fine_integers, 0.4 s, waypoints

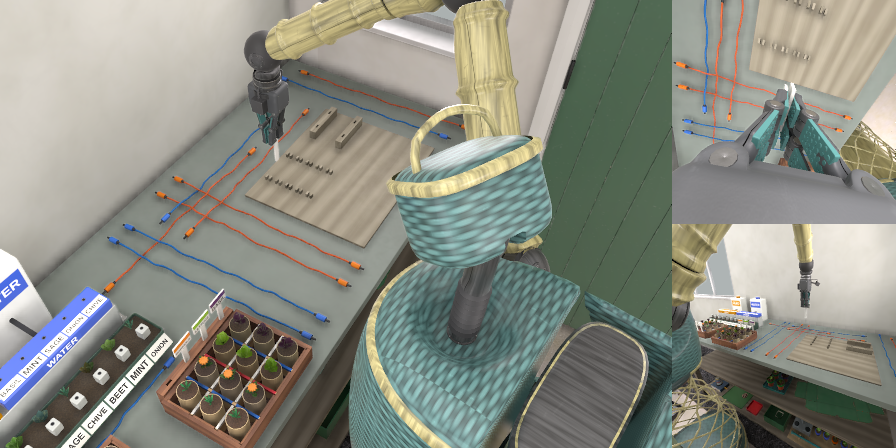R 744 -342 1068, -1 -1 -100, -99 -15 1, 3. Base. Camera -104 493 2060, 41 -53 -75, -78 -62 1
74424,-34195,106832,23709,-20440,23,307,0,0,0

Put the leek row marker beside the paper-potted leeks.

69569,-19584,107002,23775,-20494,-93,74,0,1,3
